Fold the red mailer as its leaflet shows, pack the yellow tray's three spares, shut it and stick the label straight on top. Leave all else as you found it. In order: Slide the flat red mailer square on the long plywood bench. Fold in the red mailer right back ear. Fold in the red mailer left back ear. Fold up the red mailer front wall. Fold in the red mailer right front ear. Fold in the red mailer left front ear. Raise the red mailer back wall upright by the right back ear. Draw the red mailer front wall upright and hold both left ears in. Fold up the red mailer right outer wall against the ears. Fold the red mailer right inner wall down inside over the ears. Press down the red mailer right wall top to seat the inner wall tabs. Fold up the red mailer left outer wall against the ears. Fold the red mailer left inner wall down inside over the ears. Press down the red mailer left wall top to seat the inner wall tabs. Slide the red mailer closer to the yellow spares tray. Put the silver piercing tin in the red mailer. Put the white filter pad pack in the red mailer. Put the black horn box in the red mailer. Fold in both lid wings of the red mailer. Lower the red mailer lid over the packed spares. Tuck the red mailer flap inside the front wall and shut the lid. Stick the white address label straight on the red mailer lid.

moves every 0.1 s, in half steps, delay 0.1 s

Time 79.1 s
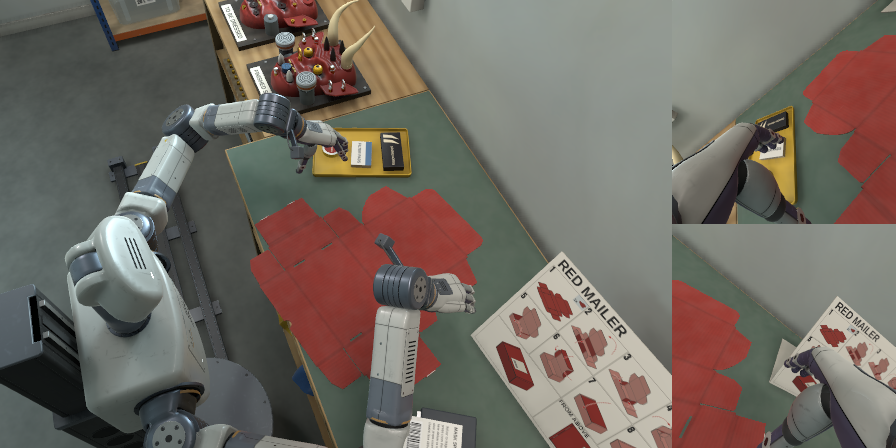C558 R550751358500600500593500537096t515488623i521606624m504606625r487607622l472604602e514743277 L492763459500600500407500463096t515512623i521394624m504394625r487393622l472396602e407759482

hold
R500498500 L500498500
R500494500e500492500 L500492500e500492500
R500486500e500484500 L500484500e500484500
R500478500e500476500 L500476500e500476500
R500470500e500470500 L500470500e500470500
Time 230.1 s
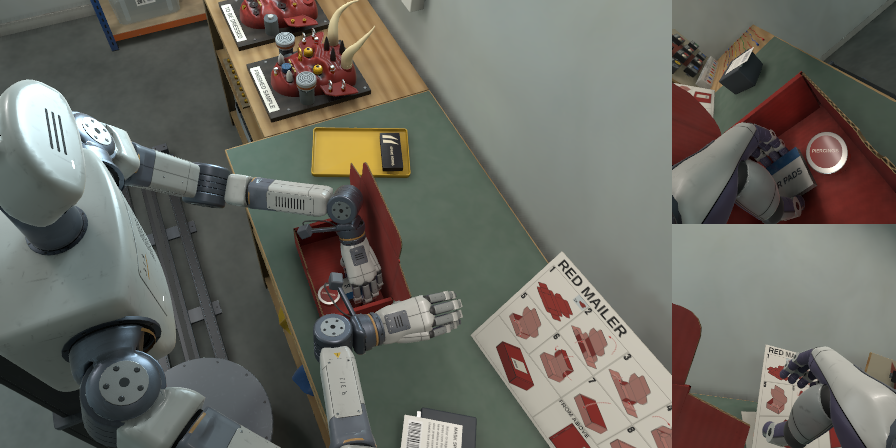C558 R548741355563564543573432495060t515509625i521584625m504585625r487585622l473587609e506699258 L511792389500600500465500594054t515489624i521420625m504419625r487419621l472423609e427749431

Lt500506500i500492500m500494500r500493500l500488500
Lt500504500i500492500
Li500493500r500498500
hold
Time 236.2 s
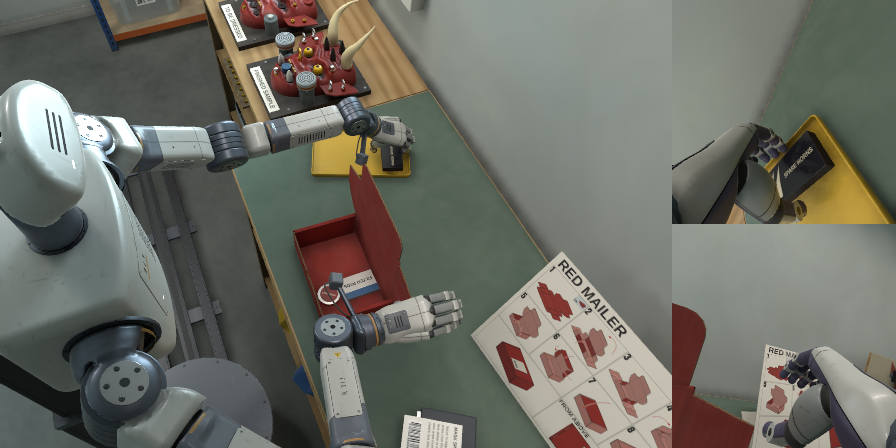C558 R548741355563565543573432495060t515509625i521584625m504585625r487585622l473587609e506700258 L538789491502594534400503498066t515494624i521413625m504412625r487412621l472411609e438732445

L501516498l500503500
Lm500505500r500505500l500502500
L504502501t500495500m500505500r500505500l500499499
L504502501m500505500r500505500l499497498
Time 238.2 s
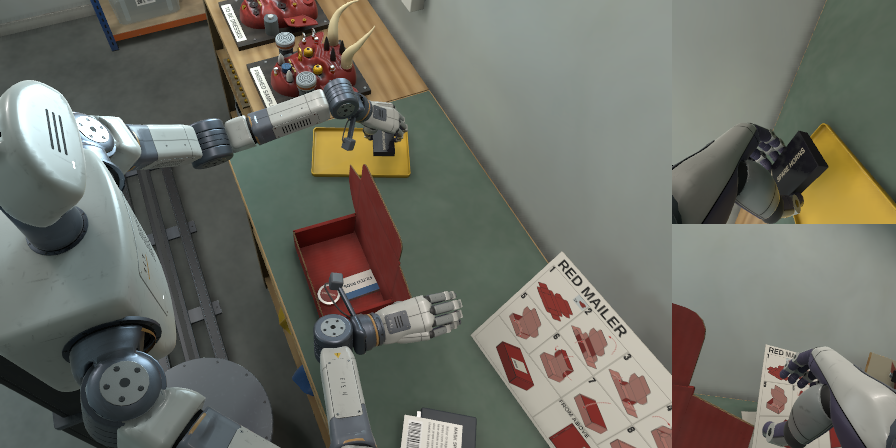C558 R548741355563565543573432495060t515509625i521584625m504585625r487585622l473587609e506700258 L528771485506594534401503510051t516485624i521418626m504419626r487424621l472410609e423737451

L415498442499538502500
L414498442499540502500
L414500442497540501500
L414502442498540499500e408506515
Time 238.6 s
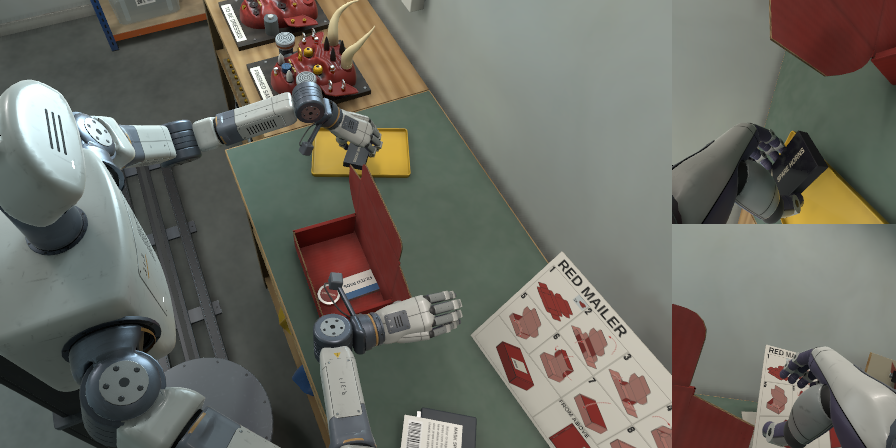C558 R548741355563564543573432495060t515509625i521584625m504585625r487585622l473587609e506700258 L511770473515594531407503536051t516485624i521418626m504419626r488424622l472410609e403741456

L412500441498540499500t498488498
L414500442499540502500
L415498442499540502500
L422500436499540502500
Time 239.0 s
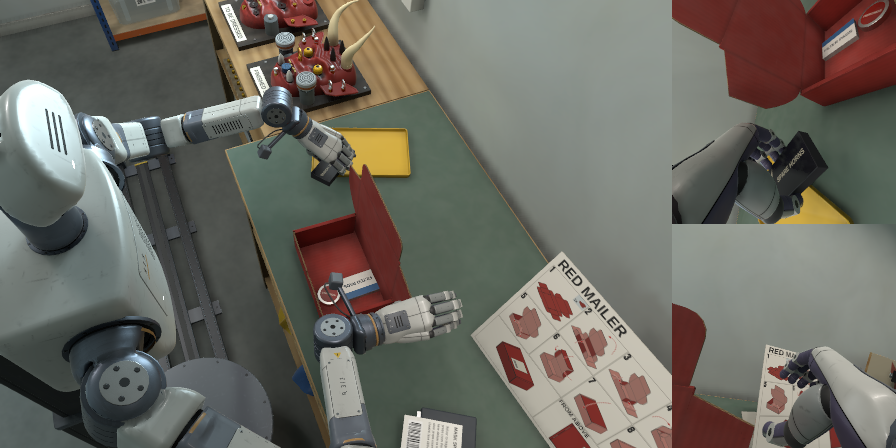C558 R548741355563564543573432495060t515509625i521584625m504585625r487585622l473587609e506700258 L493770460523594526421502561051t515485624i521419626m504419626r488424622l472410609e385739459

L434500428498538499500
L456500416498538499500
L484500405497536501500e503510493
L511500397499532502500e537524483
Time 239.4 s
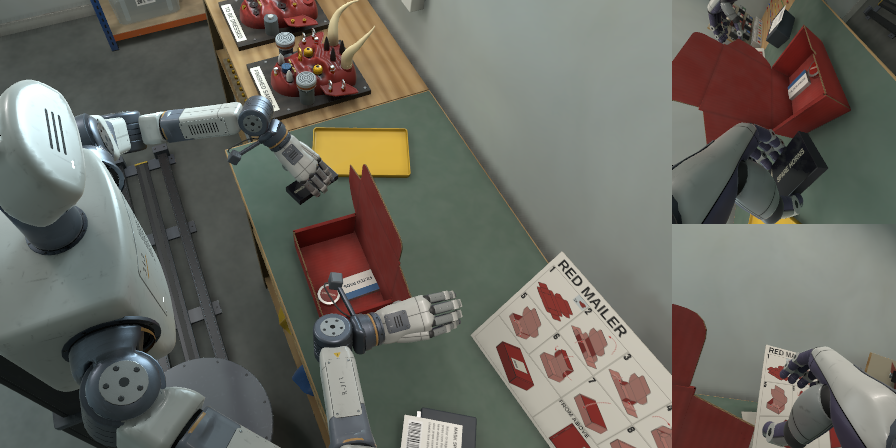C558 R548741355563564543573432495060t515509625i521584625m504585625r487585622l473587609e506700258 L484770443529594519440503580051t515485624i521419626m504419626r488424622l472410609e378738460

L533498397500526500500
L545498398500522500500
L549498399497520501500
L547500405498520499500
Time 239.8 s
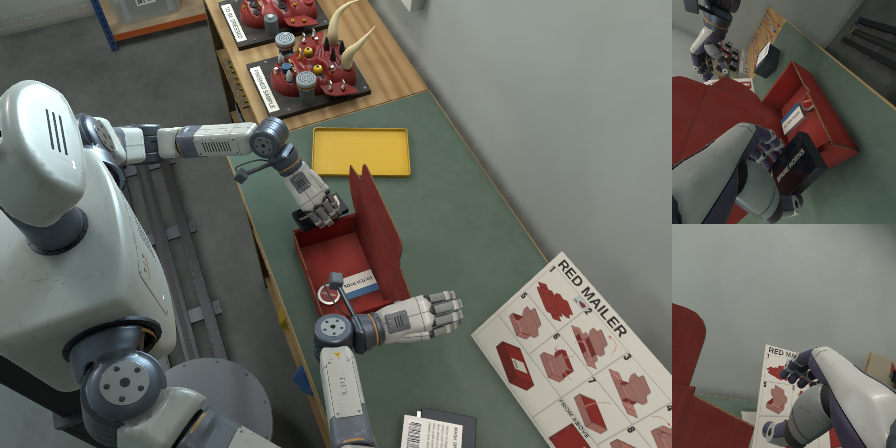C558 R548741355563565543573432495060t515509625i521584625m504585625r487585622l473587609e506700258 L492770422531594513454503589051t515485624i521419626m504419626r488424622l472410609e392744454

L543502414500518500500
L533514434500514500500
L522532455500510500500
L513554477e505520472
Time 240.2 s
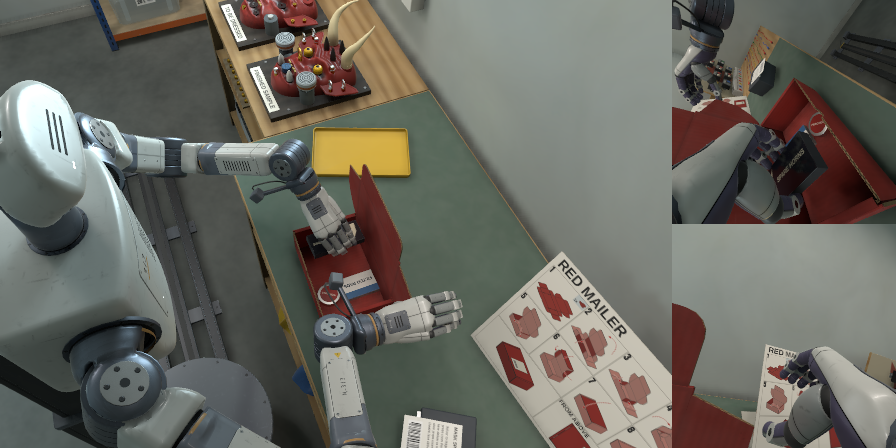C558 R548741355563565543573432495060t515509625i521584625m504585625r487585622l473587609e506700258 L499773407532594510464502593051t515485624i521419626m504419626r488424622l472410609e403747448

L508572490
L503574497498500499500
L503562499
L501548498
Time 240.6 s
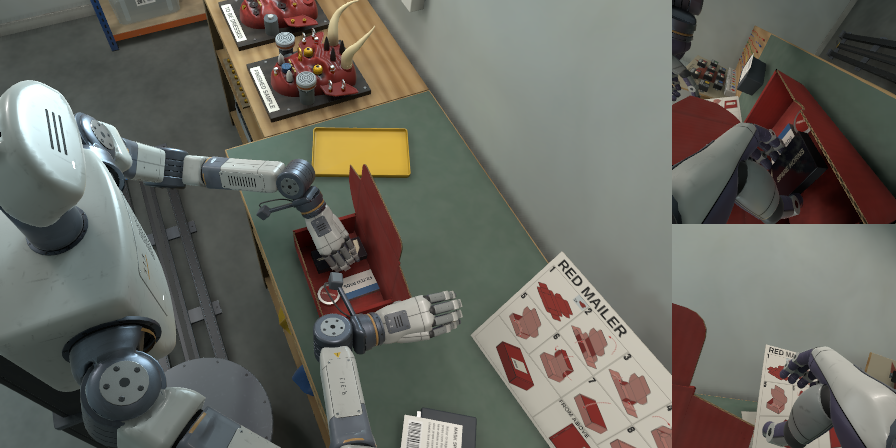C558 R548741355563565543573432495060t515509625i521584625m504585625r487585622l473587609e506700258 L501787406533594509465503594051t515485624i521419626m504419626r488424622l472410609e401751444

L500538500
L500524500t499494500i500502500m500504499r500501500
L498512499t501500500i500501500m500501500r500501500
Lt500502500i500498500m500498500r500498500l500498499
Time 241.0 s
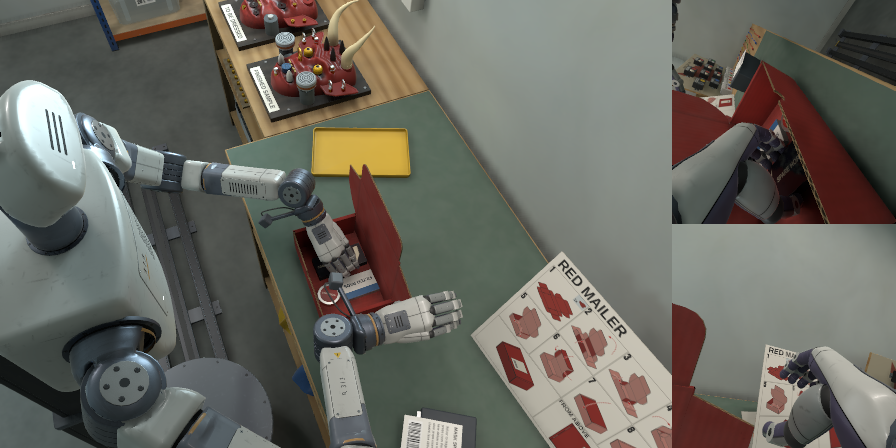C558 R548741355563564543573432495060t515509625i521584625m504585625r487585622l473587609e506700258 L501792406533594509465503594052t515486624i521419626m504419626r487424621l472410609e400752443

Lt500503500i500495500m500495500r500495500l500496498
Lt500507500i500493500m500493500r500489501l500495498
Li500496500m500495500r500487501l500497499
Lt500506500i500499500m500498500r500489500l499500500
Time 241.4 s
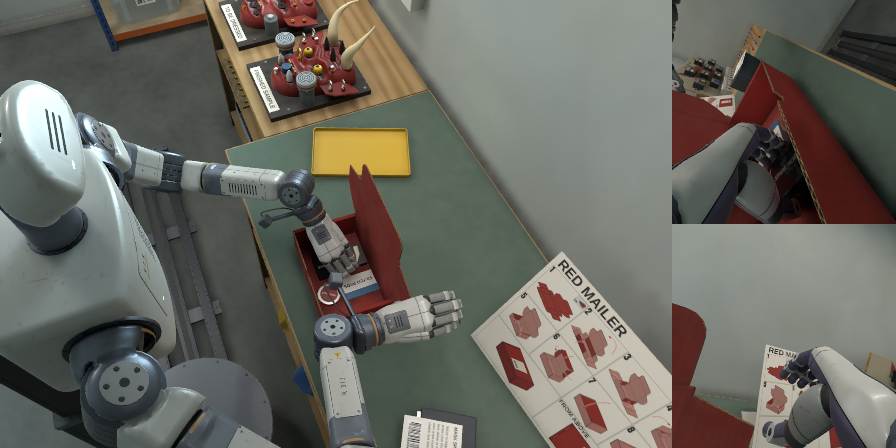C558 R548741355563564543573432495060t515509625i521584625m504585625r487585622l473587609e506700258 L500792405533594509465503594063t514491624i521413626m504413626r487414622l473408608e400752443

Lt501505500r500497499l500503501
Lr500501500
L501502503i500501500m500501499
hold
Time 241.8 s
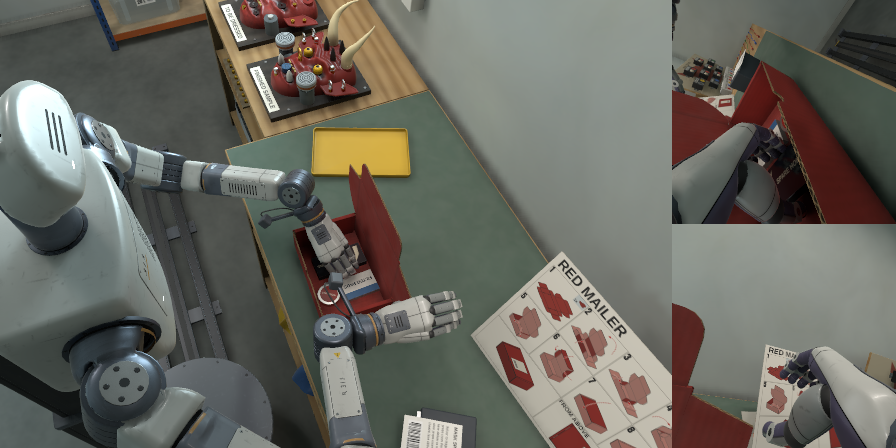C558 R548741355563564543573432495060t515509625i521584625m504585625r487585622l473587609e506700258 L500792406533594509465503594067t514495624i521413626m504413626r487412622l473411609e400752443

Lt501501500r500501500
hold
hold
L500502500t502500500
Lt502499500
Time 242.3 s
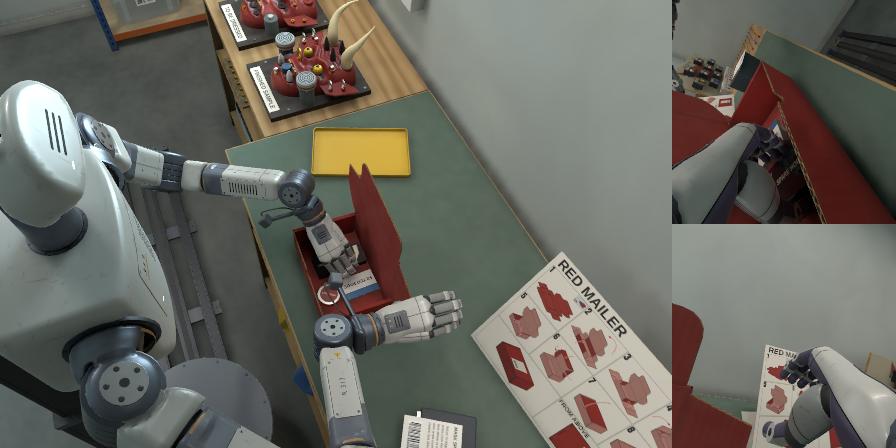C558 R548741355563564543573432495060t515509625i521584625m504585625r487585622l473587609e506700258 L501792406533594509465503594067t515495624i521413626m504413625r487413622l473411609e400752443

hold
Li500500499
Lt501498500
L500498500t501498501
L500478500i500500501
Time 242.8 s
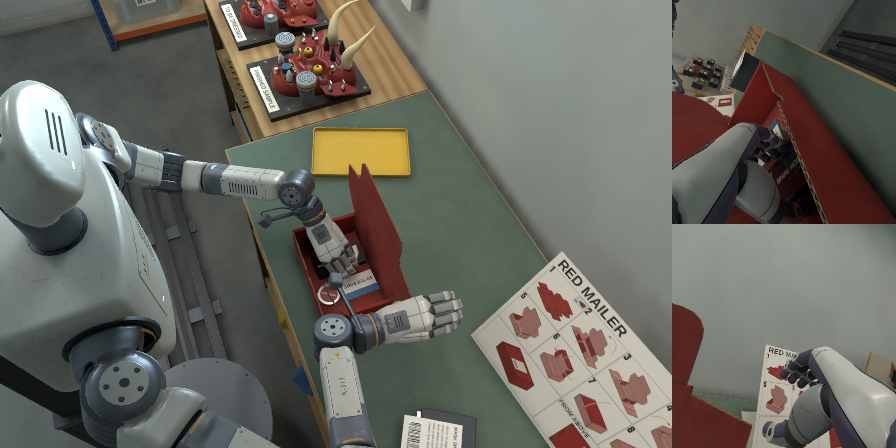C558 R548741355563564543573432495060t515509625i521584625m504585625r487585622l473587609e506700258 L500792406533594510465503594065t515494624i521414625m504413625r487413622l473411609e400752443

L500450500t501498500i500502500r500502500l500502500
L495420502t500490499i500507500m500502500
L490404504498496499500t499498499i500502500r500502500
L486410514491486494500t500487499i500507500m500506500e485490516
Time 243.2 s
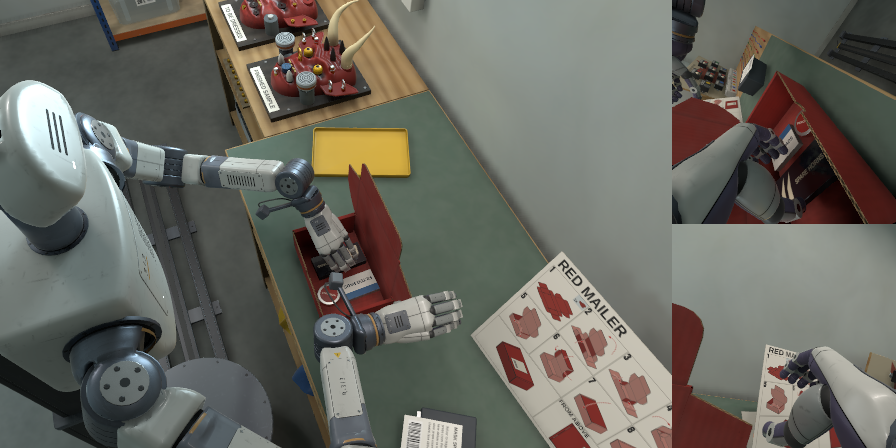C558 R548741355563564543573432495060t515509625i521584625m504585625r487585622l473587609e506700258 L499778406533594509464503593056t516487624i521418625m504415625r487414622l473413609e401749447

L486430524484478491500t499503500i500498500m500501500e465498507
L485454531480472490500
L489468532478470489500
L492478531478470489500
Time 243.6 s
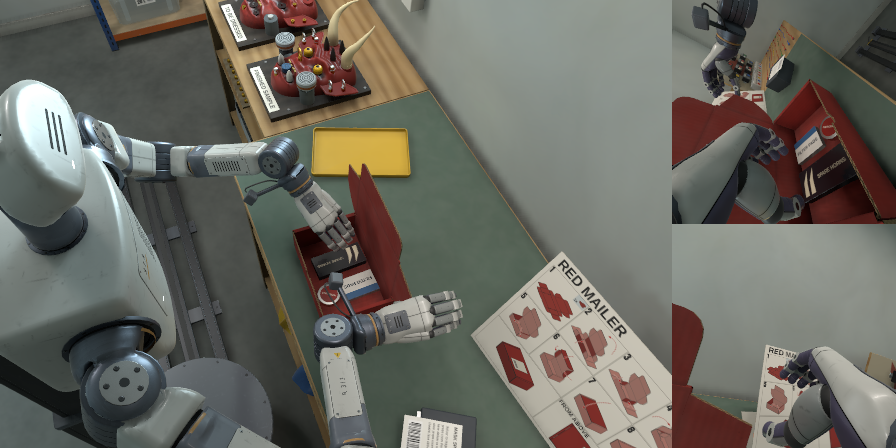C558 R548741355563564543573432495060t515509625i521584625m504585625r487585622l473587609e506699258 L497766411538592504448518584058t515489624i521416625m504416625r487415622l473413609e393749447

L493482529478470489500
L491484529478468489500
L491484529479470487500
L491482529481470488500
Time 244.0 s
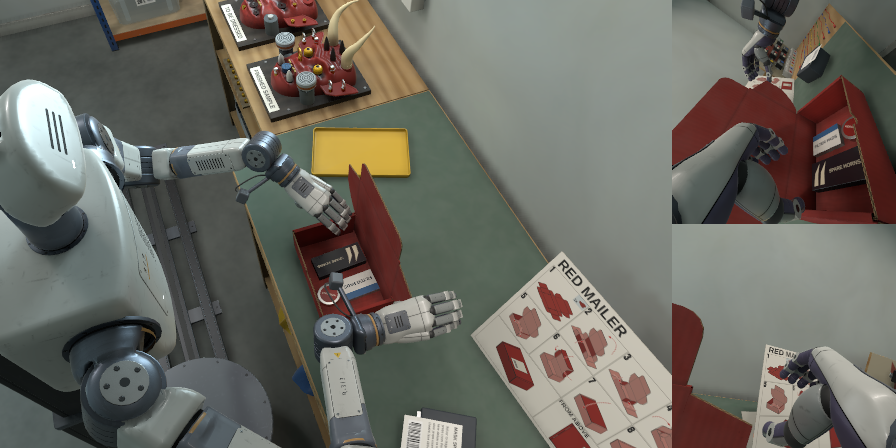C558 R548741355563565543573432495060t515509625i521584625m504585625r487585622l473587609e506699258 L495763417545589499434534567059t515490624i521416625m504416625r487415622l473413609e382751444

L493482529481470488500
L493482529478470489500
L493484529478470489500
L491484529480470490500e469520449
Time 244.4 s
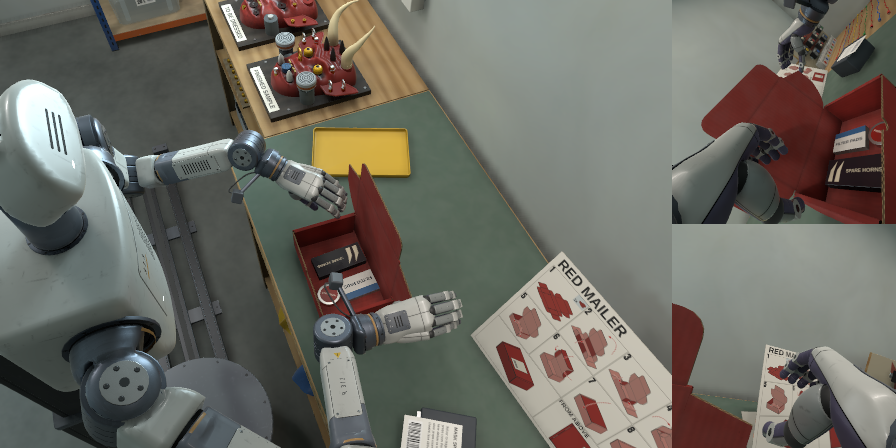C558 R548741355563565543573432495060t515509625i521584625m504585625r487585622l473587609e506699258 L494759423553585496425549545059t515490624i521416625m504416625r487415622l473413609e374753438

L491484529480470490500
L491482529479468487500
L491482527479468487500
L491484527480470490500
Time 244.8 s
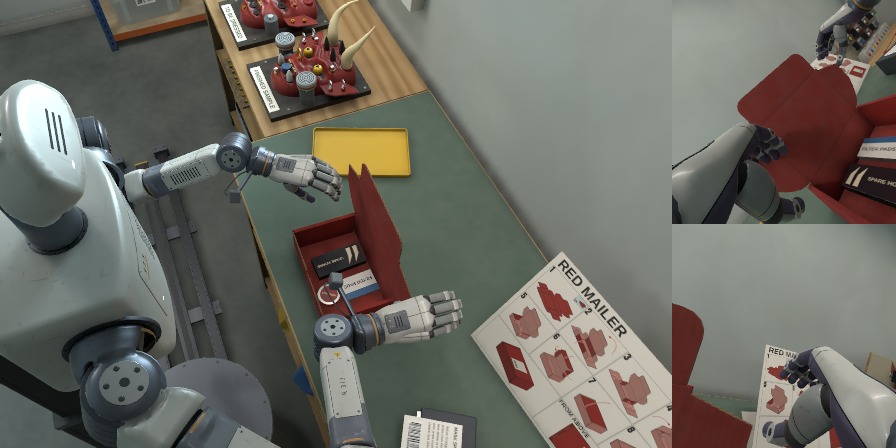C558 R548741355563565543573432495060t515509625i521584625m504585625r487585622l473587609e506699258 L492755429561580497422560520059t515490624i521416625m504416625r487415622l473413609e369757426

L491484529480470490500
L493484529480470490500
L491484529478470489500e499514439
L493482527479470487500e499510448
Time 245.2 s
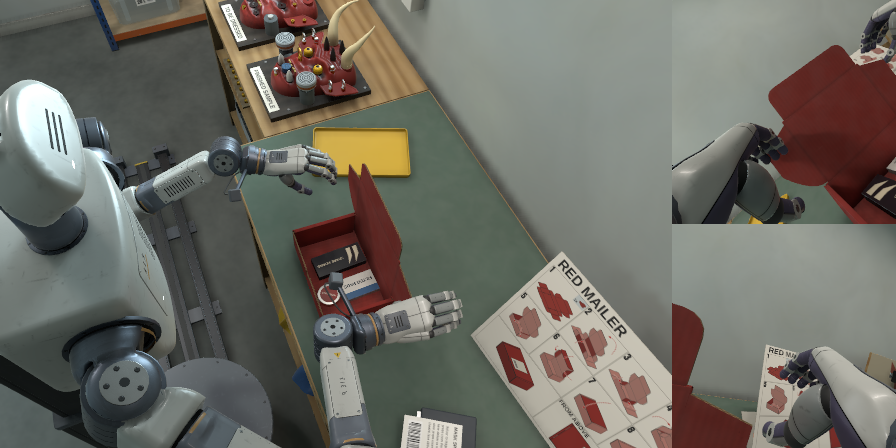C558 R548741355563565543573432495060t515509625i521584625m504585625r487585622l473587609e506700258 L491751435567574499426567494059t515490624i521416625m504416625r487415622l473413609e368760413

L491484527481470488500e500506451
L493482527481468488500e508506449
L495482528478468489500e515508446
L499482530478470489500e529508445
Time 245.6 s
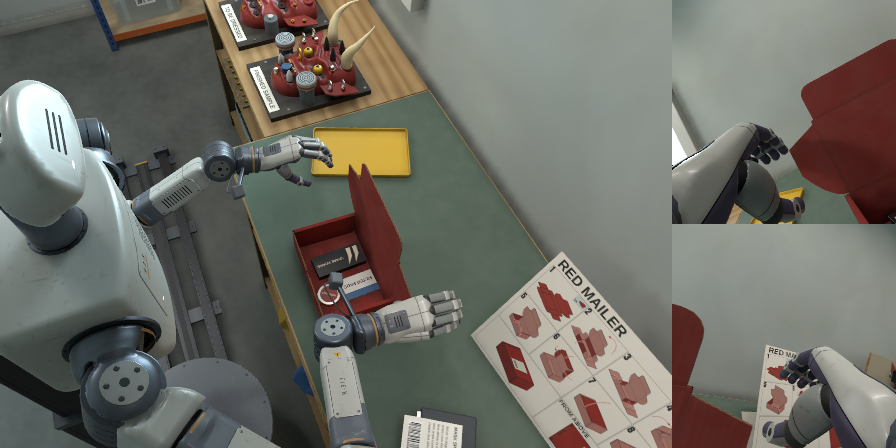C558 R548741355563564543573432495060t515509625i521584625m504585625r487585622l473587609e506700258 L490747441573569504436570468059t515490624i521416625m504416625r487415622l473413609e369762403

L507480535480470490500e542510450
L531480541484474491500e560510479
L557482545488482493500e574510515
L580484547493490495500e578506557
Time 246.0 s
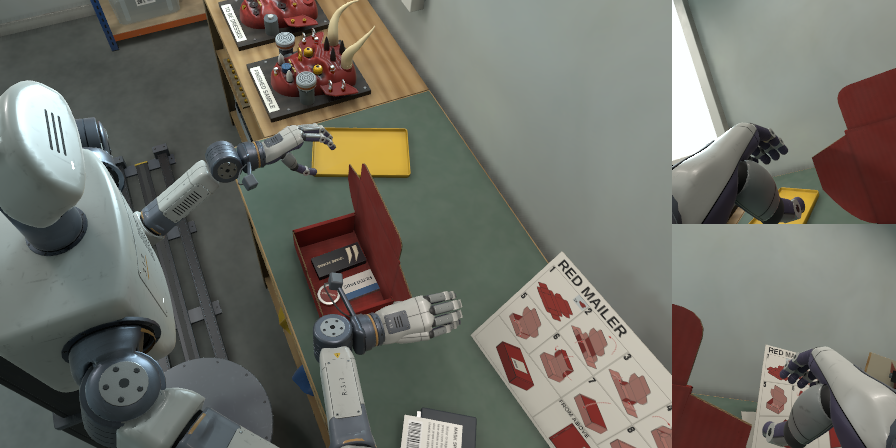C558 R548741355563564543573432494060t515509625i521584625m504585625r487585622l473587609e506699258 L495743449576565508447568450059t515490624i521416625m504416625r487415622l473413609e381764398

L585488545e570500582
L556492531e543498560
L521496513
hold
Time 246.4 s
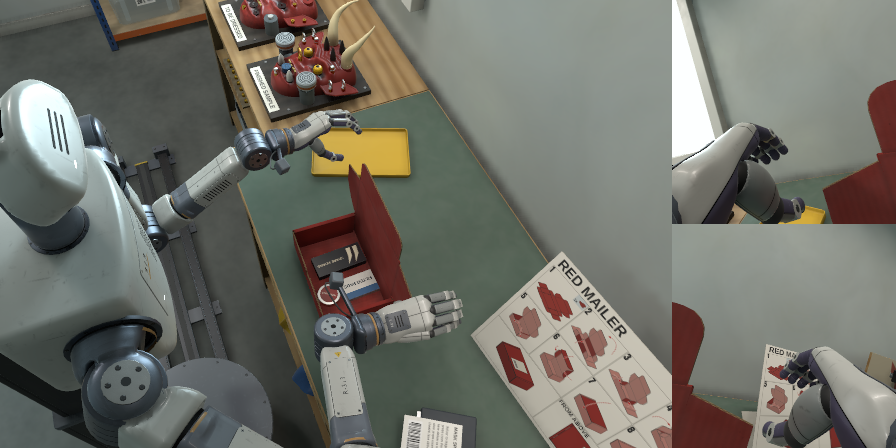C558 R548742355563565543573432495060t515509625i521584625m504585625r487585622l473587609e506700258 L508741456576564509449568448059t515490624i521416625m504416625r487415622l473413609e390764410

hold
hold
hold
hold
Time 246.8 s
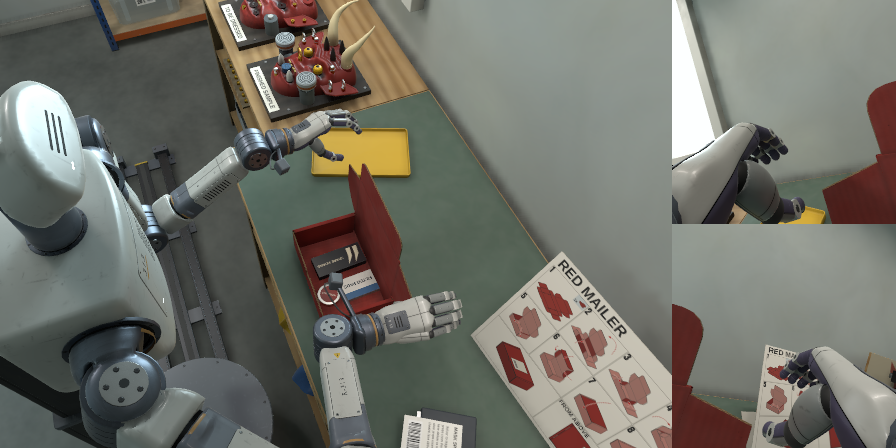C558 R548741355563565543573432495060t515509625i521584625m504585625r487585622l473587609e506700258 L507741456576564509449568448059t515490624i521416625m504416625r487415622l473413609e390764410

L499502502
hold
hold
hold
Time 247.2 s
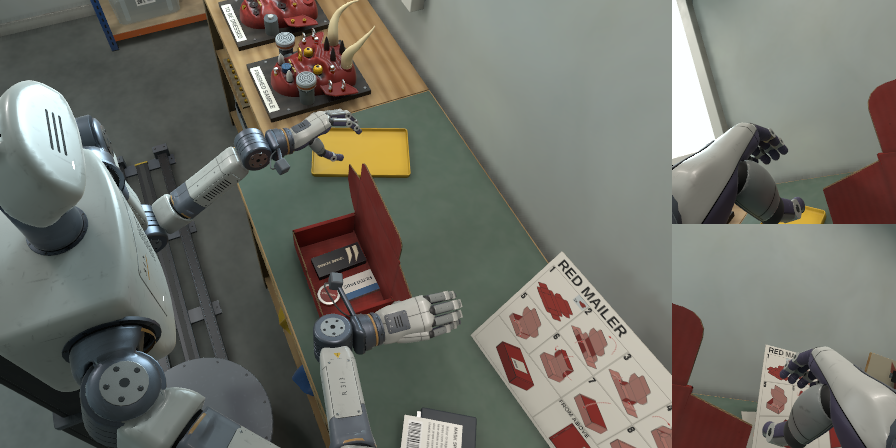C558 R548741355563564543573432495060t515509625i521584625m504585625r487585622l473587609e506700258 L507741456576564509449568448059t515490624i521416625m504416625r487415622l473413609e390764410

hold
Re489524491
Re475548481
Re465562480
Re464562483
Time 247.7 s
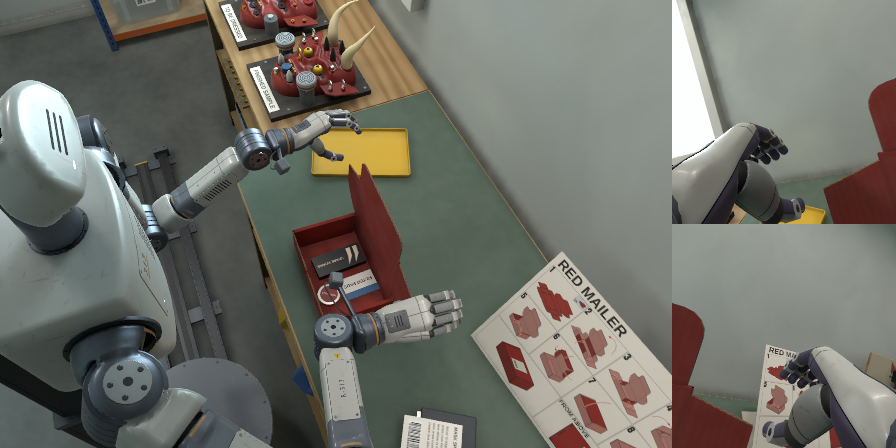C558 R548741355563565543573432495060t515509625i521584625m504585625r487585622l473587609e502707255 L507741456576564509449568448059t515490624i521416625m504416625r487415622l473413609e390764410

R500500500e463562485
Re461562489
Re457564494
Re456562497
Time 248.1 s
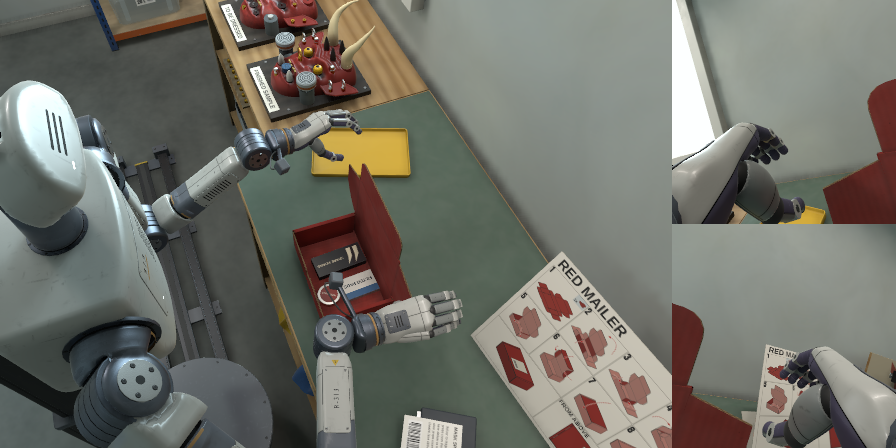C558 R548741355563565542573432495060t515509625i521584625m504585625r487585622l473587609e494720253 L507742456576564509449568448059t515490624i521416625m504416625r487415622l473413609e390764410

Re452564500
Re450564506
Re446564511
Re442566516
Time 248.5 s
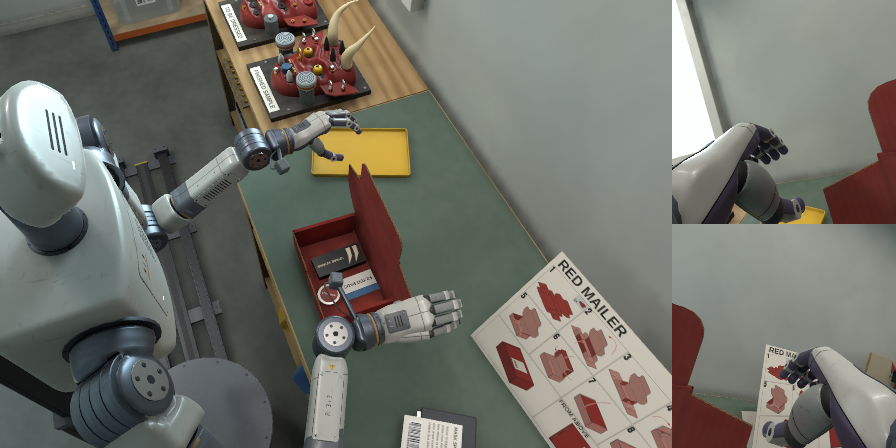C558 R548741355563565543573432495060t515509625i521584625m504585625r487585622l473587609e483733254 L507741456576564509449568448059t515490624i521416625m504416625r487415622l473413609e390764410

Re440564521
Re435566528
Re431564537
Re431562543
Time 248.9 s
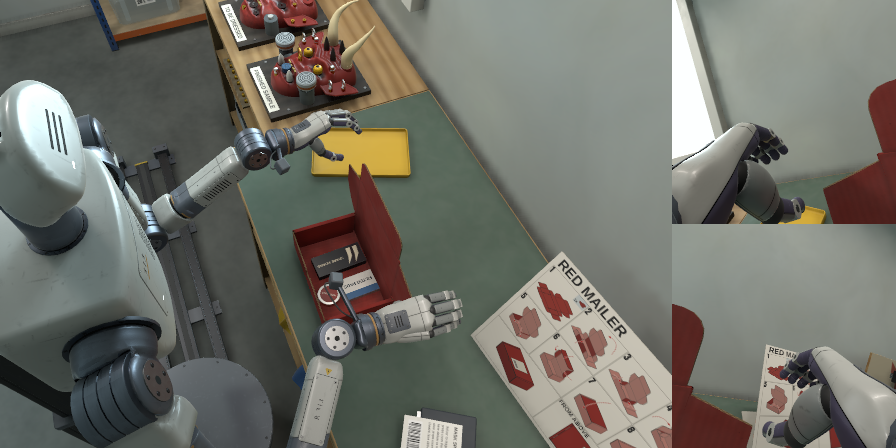C558 R548741355563565543573432495060t515509625i521584625m504585625r487585622l473587609e471746259 L507741456576564509449568448059t515490624i521416625m504416625r487415622l473413609e390764410

Re430558550
Re430554556
Re430548562
Re429542569
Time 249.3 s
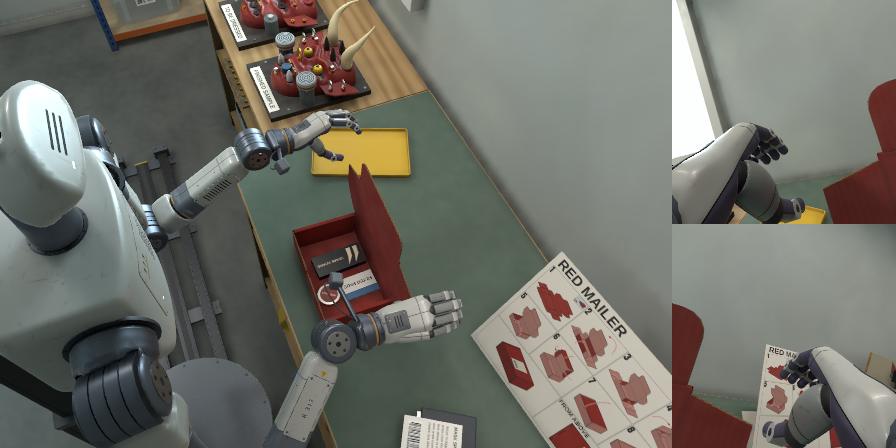C558 R548741355563565543573432495060t515509625i521584625m504585625r487585622l473587609e457757270 L507742456576564509449568448059t515490624i521416625m504416625r487415622l473413609e390764410

Re432534574
R500500500e444524564
Re468512537
hold
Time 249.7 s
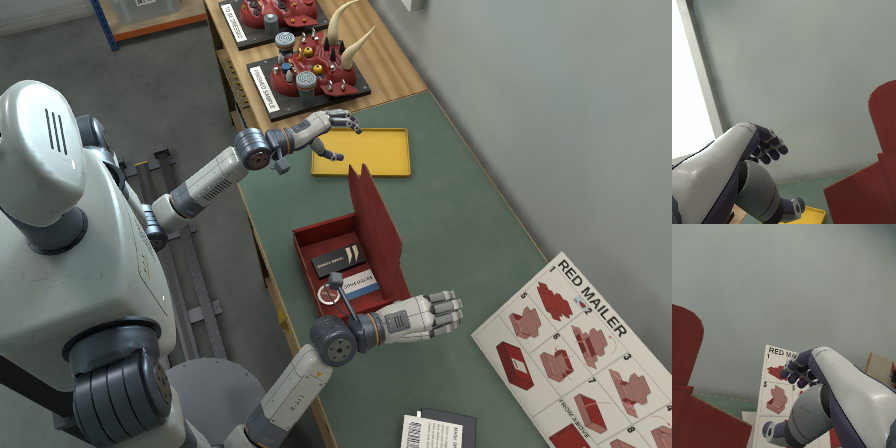C558 R548741355563565543573432495060t515509625i521584625m504585625r487585622l473587609e446762282 L507741456576564509449568448059t515490624i521416625m504416625r487415622l473413609e390764410

hold
hold
R500500500
R501500503500502500500 L504500500
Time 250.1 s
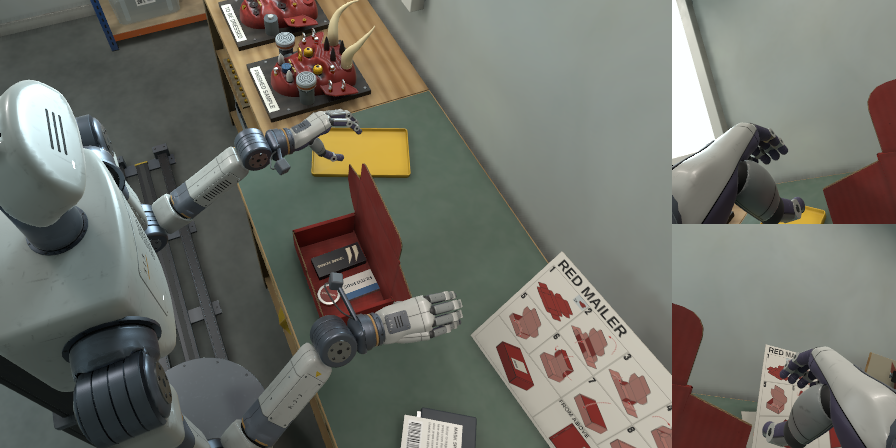C558 R548741355563565543573432495060t515509625i521584625m504585625r487585622l473587609e446762282 L507741456576564509449568448059t515490624i521416625m504416625r487415622l473413609e390764410

R504502510500506500500e500504522 L527500496e519498516
R504504521500510500500e500504532 L548502493e531496525
R496506526e503502520 L541504489e525498519
R483508526e503500499 L520506482e508500501
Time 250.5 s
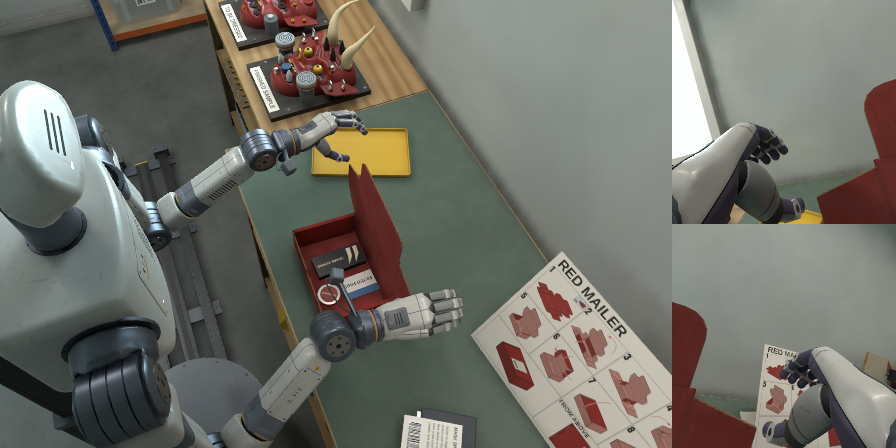C558 R548742357565564540573432491060t515509625i521584625m504585625r487585622l473587609e446763287 L513742455576564509449568448059t515490624i521416625m504416625r487415622l473413609e394763413

R472508515e503498482 L500506474e491502496
R467508508e500496472 L489506468e478502496
R465510507e497498475 L483510467e471502497
R464512514502500501500t504497500e487500488 L481514467t505503500e467502495
